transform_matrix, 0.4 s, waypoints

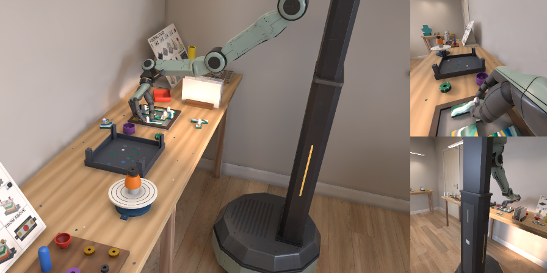R 635 194 834, -50 32 -81, 50 87 3, 14, tips 20 33 149, 21 78 150, 8 54 86, -13 48 80. Base. Camera -49 1693 1678, 22 -84 -49, -95 -30 8
matrix: -0.707 0.499 -0.501 0.635 0.388 0.866 0.315 0.194 0.591 0.029 -0.806 0.834; gripper: 0.014; thumb: 0.020 0.033 0.149; index: 0.021 0.078 0.150; middle: 0.008 0.054 0.086; ring: -0.013 0.048 0.080
base: 0.000 0.000 0.000

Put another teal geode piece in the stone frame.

matrix: -0.707 0.499 -0.500 0.633 0.388 0.866 0.315 0.193 0.591 0.029 -0.806 0.851; gripper: 0.012; thumb: 0.020 0.034 0.148; index: 0.020 0.078 0.150; middle: 0.008 0.053 0.088; ring: -0.013 0.048 0.079
